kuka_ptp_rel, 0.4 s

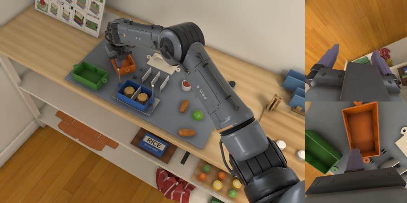R joints -26 116 -48 57 -19 44 -4, 222 -896 923, 2 -18 -98, -100 -9 -1, 0. L joints 20 -6 -56 93 37 -113 21, 385 -75 771, 0 0 -100, 0 -100 0, 94. Torso joints 357. Base. Camera 360 -93 1794, -20 -53 -82, -95 32 2

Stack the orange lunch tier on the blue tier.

R: PTP_REL {A1 -2.85, A2 -2.95, A3 -0.22, A4 -8.94, A5 1.59, A6 6.18, A7 -1.68}
R: GRIP(40.0)
